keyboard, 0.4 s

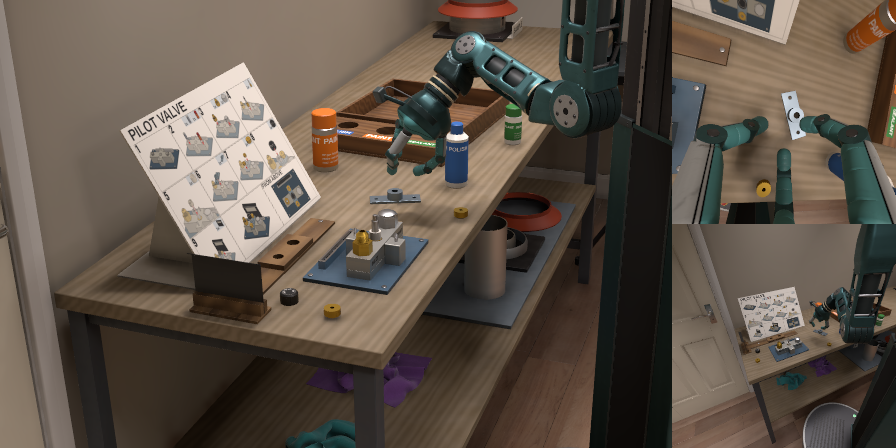R 102 689 1835, -34 89 32, 65 -3 76, 43, tips 0 -30 152, 26 15 152, -26 15 152. Base. Camera 1636, -1 40 91, 100 3 0

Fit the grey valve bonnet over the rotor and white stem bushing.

> d6 f23 w23 i2 j2
